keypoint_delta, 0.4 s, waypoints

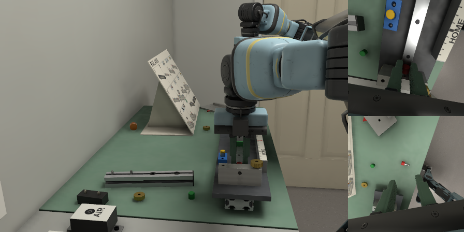R 286 203 1314, 0 100 0, 96 0 29, 36. L 138 321 706, 0 100 0, 98 0 -17, 14. Base. Camera 1268, -1 28 96, 100 3 0

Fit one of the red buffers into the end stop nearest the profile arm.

R500500500 L498500490485500503513500498 B500500500
